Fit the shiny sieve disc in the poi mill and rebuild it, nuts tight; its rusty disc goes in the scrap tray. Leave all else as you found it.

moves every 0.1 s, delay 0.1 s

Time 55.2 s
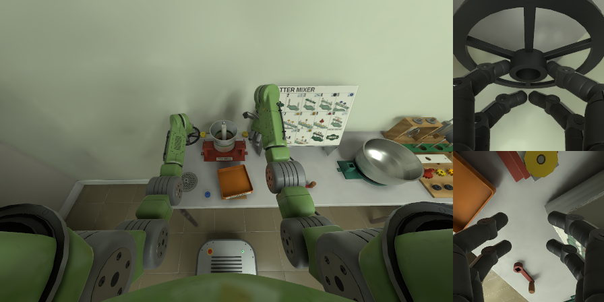C555 R533649383502600499554500584043t518470646i518529647m482529647r482471647e540605310 L436680411485582555405503469035t518525647i518474647m482491642r482509642e448625299 E500555

R482485515501505501500 L502533499
R489491508501503501500 L502524498501501501500
R496495502 L502516498i500521494m500501500r500499500
L502511498
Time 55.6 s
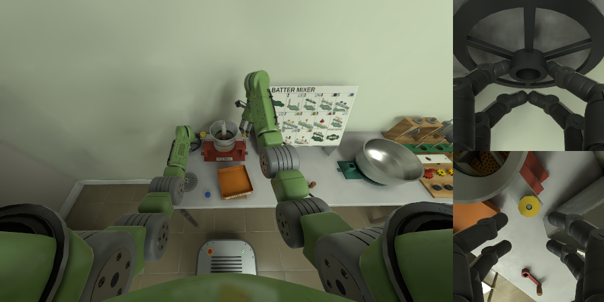C555 R526644389500600500560500580043t518470646i518529647m482529647r482471647e537601314 L437694411484582555404500471035t519525647i518474647m482493642r482507642e448627300 E500555

Lt500487496i500520494m500499500r500501500
L501500499t500490497i500515496
Lt500497499i500505499
Lt500501500i500499500
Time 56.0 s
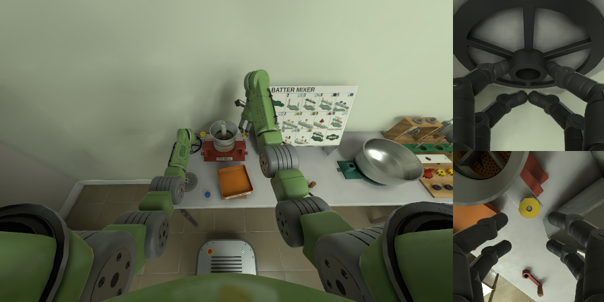C555 R526644389500600500560500580043t518470646i518529647m482529647r482471647e537601315 L437696411484582555404500471037t519526647i518473648m482492642r482508642e448627301 E500555

Lt500501500i500499500m500499500r500501500
Lt500502500i500498500m500498501r500502501
Lt500502500i500498500m500497501r500503501
Lt500505500i500495500m500491502r500509502
Lt500510499i500491499m500480503r500521503
Lt500508499i500493499m500479503r500522503
